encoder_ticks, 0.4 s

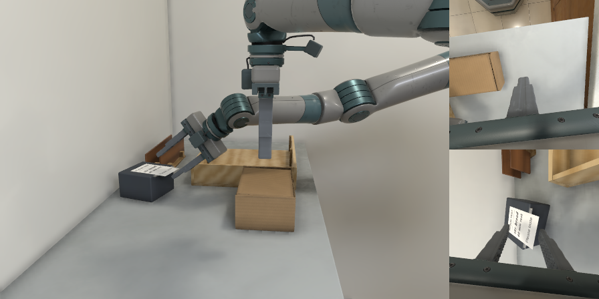R joints 68 0 -54 39 7 -59 148, 977 -116 99, 76 -21 -62, -59 17 -79, 63. L joints 98 27 -94 79 -83 91 53, 703 161 216, 0 0 -100, -2 100 0, 0. Torso joints 779. Base. Camera 680 895 415, 13 -96 -26, -99 -14 -1
2816,2050,1435,2496,2124,1377,3726,63,3162,2354,982,2947,1100,3085,2649,0,779,0,0,2048

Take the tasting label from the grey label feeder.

2820,2042,1436,2471,2124,1395,3724,63,3162,2354,982,2947,1100,3085,2649,4,779,0,0,2048
